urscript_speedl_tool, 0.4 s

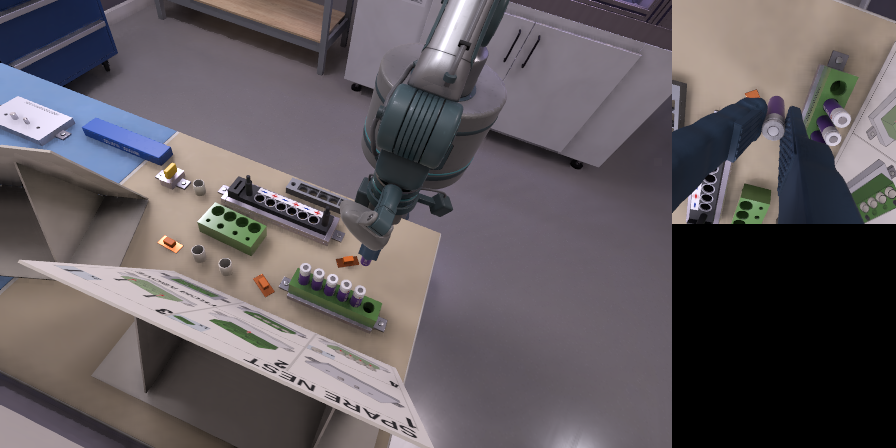R 128 488 329, 0 100 -1, -36 -1 -93, 17. Base. Camera 605, 11 79 61, 99 -14 0

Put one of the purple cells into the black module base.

speedl(in_tool([-0.215, -0.008, 0.007, 0.00, 0.00, 0.00]), a=5)
rq_move(224)
set_base([0.000, 0.000, 0.000])
